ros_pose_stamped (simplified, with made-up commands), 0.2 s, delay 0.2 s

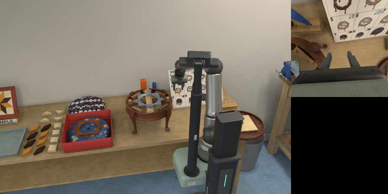R 555 65 214, 27 -2 -96, -5 -100 0, 50. Base. Camera -1092 526 1224, 84 -11 -53, -16 -99 -5
pose: {position: {x: 0.5554, y: 0.0647, z: 0.2139}, orientation: {x: 0.990, y: -0.026, z: 0.136, w: 0.005}}
gripper: {position: 0.0500}
base: {forward: 0.0000, left: 0.0000, turn_left: 0.000}

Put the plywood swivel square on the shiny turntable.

pose: {position: {x: 0.5029, y: -0.0219, z: 0.1903}, orientation: {x: 0.994, y: -0.021, z: 0.104, w: 0.004}}
base: {forward: 0.0000, left: 0.0001, turn_left: 0.000}
